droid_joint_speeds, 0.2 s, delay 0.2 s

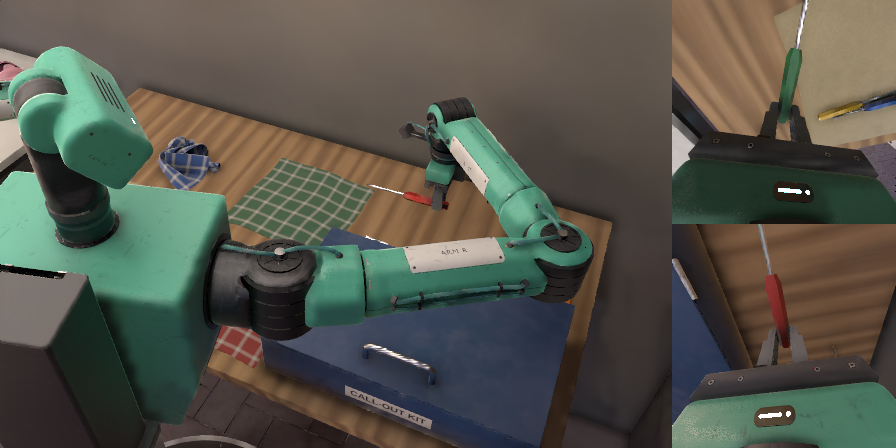R joints 85 74 -84 103 -92 90 -48, 540 -470 140, 2 0 -100, 97 -24 1, 18. L joints 97 64 -105 110 90 -81 -1, 537 354 105, 1 0 -100, -72 -70 0, 18. Torso joints 595. Base. Camera -495 -418 1041, 71 11 -69, 16 -99 1

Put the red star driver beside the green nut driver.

[0.00, -0.16, 0.03, 0.26, 0.00, 0.04, 0.49, 0.92, -0.06, 0.01, 0.01, 0.15, -0.06, 0.02, -0.52, 0.92, -0.001, 0.000, 0.000, 0.00]
